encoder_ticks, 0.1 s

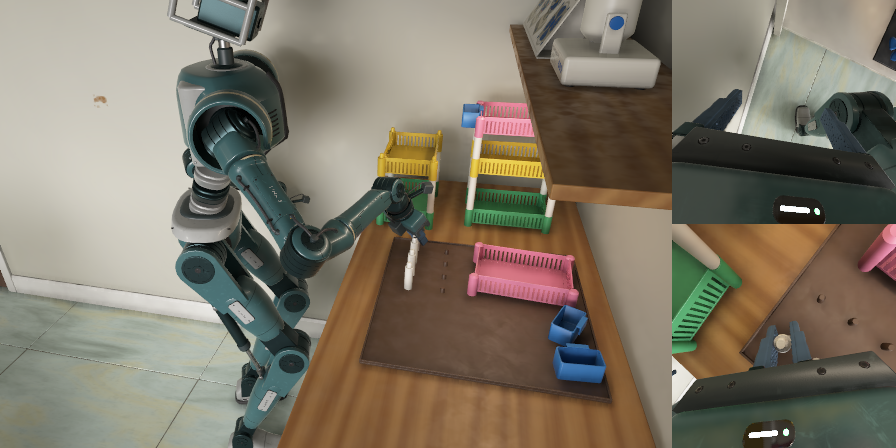R joints 40 47 -56 110 -134 63 22, 496 -153 840, 46 30 -83, 54 -84 0, 18. L joints -40 1 22 97 -143 47 -47, 167 331 560, 35 -11 -93, -17 -98 6, 110. Torso joints 390. Base. Camera 223 -1310 1554, 4 87 -50, 100 -6 -2
2503,2577,1405,3304,521,2769,2303,18,1598,2056,2303,3155,420,2581,1518,110,390,0,0,2048

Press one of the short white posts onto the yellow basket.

2540,2579,1423,3340,551,2825,2316,0,1599,2057,2303,3155,420,2581,1518,110,390,0,0,2048
